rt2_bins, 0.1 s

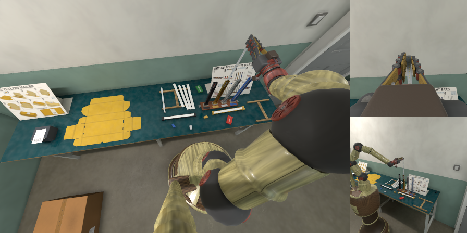R 562 -292 1362, 100 0 5, 0 -100 0, 14. Base. Head -9 64. Camera 35 180 1724, 43 -6 -90, -15 -99 0

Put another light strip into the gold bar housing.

0 128 128 126 128 128 128 241 128 128 128 128 128
